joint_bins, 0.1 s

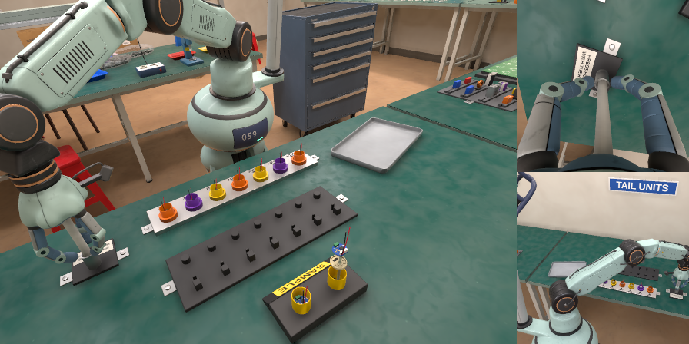R joints 55 57 50 9 67 -44, 369 -553 57, 0 -1 -100, 97 -24 0, 27, tips 0 -22 146, 19 11 147, -18 10 147. Torso joints 227. Base. Camera 853 -441 439, -72 40 -57, 54 84 -9

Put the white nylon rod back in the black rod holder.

128 128 128 128 128 128 54 128 128 128 128 128 128 128 128 128 128 128 128 128
